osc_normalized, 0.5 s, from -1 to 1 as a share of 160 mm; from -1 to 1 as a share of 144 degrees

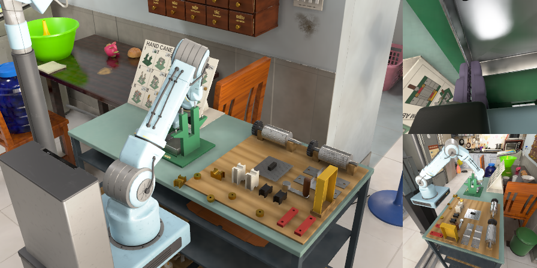R 553 259 45, 0 27 -96, -100 2 1, 2. Base. Camera -564 -817 955, 64 56 -52, 65 -76 -3

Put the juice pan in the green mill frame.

[0.000, 0.002, -0.004, 0.000, -0.001, 0.000, -0.28, 0.000, 0.000, 0.000]
